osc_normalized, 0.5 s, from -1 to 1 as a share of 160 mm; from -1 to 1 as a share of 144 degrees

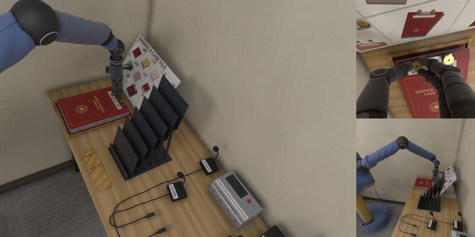R 778 -783 60, -1 1 -100, -96 -29 0, 11, tips 0 -18 175, 15 16 177, -15 15 177. Base. Camera -248 -946 1014, 67 -13 -73, -1 -98 18

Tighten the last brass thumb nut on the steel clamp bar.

[0.001, -0.010, 0.003, -0.002, 0.004, -0.415, 1.00, 0.000, 0.000, 0.000, 0.000, -0.008, 0.004, 0.000, -0.009, 0.001, 0.000, 0.000, 0.000]
